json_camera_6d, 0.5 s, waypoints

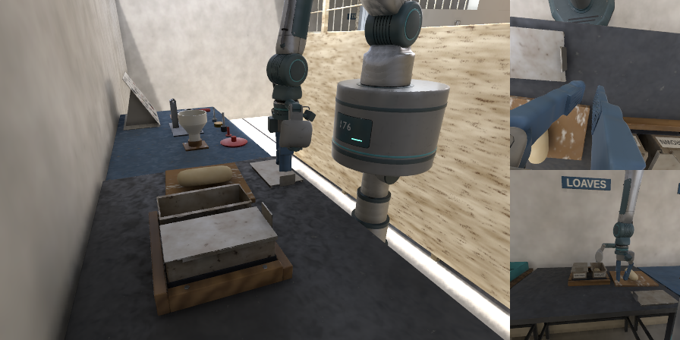R 81 -10 820, 2 92 38, 13 38 -92, 18. Base. Camera 414, -2 -92 -39
{"arm": {"position": [0.081, -0.010, 0.820], "rotation": [0.991, -0.067, 0.117, 0.134, 0.378, -0.916], "gripper": 0.018}, "base": [0.000, 0.000, 0.000]}

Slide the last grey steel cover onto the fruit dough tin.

{"arm": {"position": [0.100, -0.016, 0.899], "rotation": [0.943, -0.144, 0.301, 0.333, 0.369, -0.868], "gripper": 0.021}, "base": [0.000, 0.000, 0.000]}
